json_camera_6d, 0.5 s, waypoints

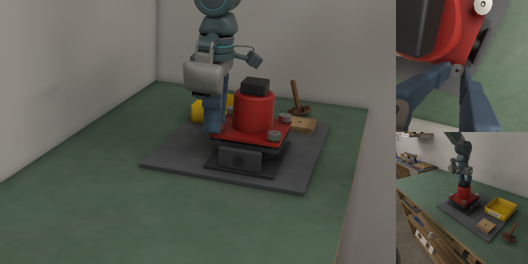R 28 -12 1143, -4 93 35, -24 34 -91, 24. Camera 488, 4 -93 -36
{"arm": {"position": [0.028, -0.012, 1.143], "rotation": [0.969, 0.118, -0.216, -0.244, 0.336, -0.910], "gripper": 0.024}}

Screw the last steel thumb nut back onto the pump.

{"arm": {"position": [0.036, -0.010, 1.136], "rotation": [0.925, -0.103, 0.365, 0.377, 0.348, -0.858], "gripper": 0.034}}
